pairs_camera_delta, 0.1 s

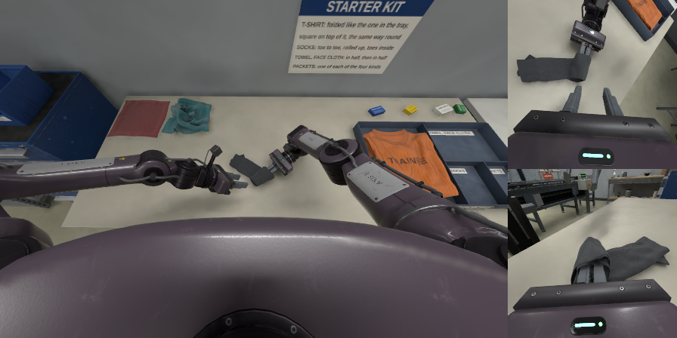R 43 29 748, -80 60 5, -55 -76 35, 5. L -48 44 610, 67 14 73, 58 51 -63, 40. Base. Head 0 63. Camera 713, 0 -45 -89

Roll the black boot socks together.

R: position x=+0 y=+0 z=+0 rotation rx=-0.1 ry=+0.1 rz=+0.0 grip=-5 | L: position x=-1 y=-3 z=+2 rotation rx=+0.0 ry=-0.8 rz=+0.1 | base forward=+0 left=+0 turn_left=+0.0 | head pan=+0.1 tilt=+0.0
